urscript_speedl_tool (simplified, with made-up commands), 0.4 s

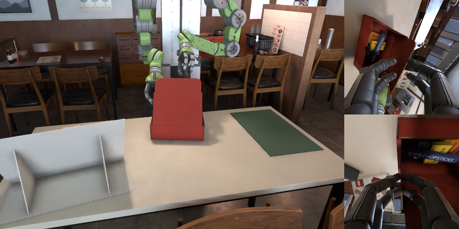R -91 471 1111, -2 71 -71, 100 2 -1, 0, tips 19 -7 144, 18 6 144, -18 7 144, -18 -7 144. L 68 347 1200, -2 52 -85, 35 -79 -50, 23, tips 18 20 147, 18 -20 146, -18 -19 147, -18 20 146. Base. Camera 622, 0 44 90, 100 1 0

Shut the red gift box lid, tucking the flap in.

right: speedl(in_tool([0.000, 0.000, 0.000, 0.00, 0.00, 0.00]), a=5)
right: rq_move(255)
right: set_thumb([0.000, 0.000, 0.000])
right: set_index([0.000, 0.000, 0.000])
right: set_middle([0.000, 0.000, 0.000])
right: set_ring([0.000, 0.000, 0.000])
left: speedl(in_tool([-0.079, 0.033, 0.070, 0.08, 0.01, 0.77]), a=5)
left: rq_move(208)
left: set_thumb([0.000, 0.000, 0.000])
left: set_index([0.000, 0.000, 0.000])
left: set_middle([0.000, 0.000, 0.000])
left: set_ring([0.000, 0.000, 0.000])
set_base([0.000, 0.000, 0.000])
